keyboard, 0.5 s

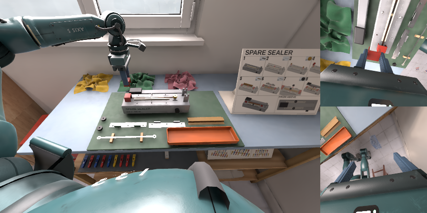R 419 132 106, -1 100 0, 95 1 -31, 110. L -150 279 449, 0 100 1, 2 1 -100, 33. Base. Head 18 45. Camera 438, 0 71 71, 100 0 0

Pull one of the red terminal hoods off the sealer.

L> a54 f91 w7 x33
